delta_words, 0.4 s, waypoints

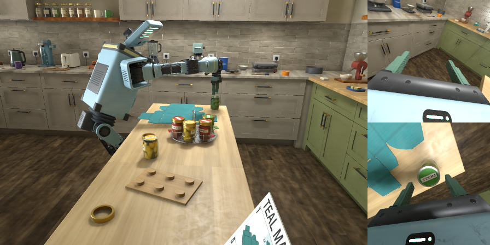R 245 415 1949, 0 100 0, 39 0 92, 80. L -144 301 2394, 79 27 56, 58 0 -81, 94. Base. Camera 553, 0 32 95, 100 -1 0

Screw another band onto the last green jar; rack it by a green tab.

R right 0 B500494489
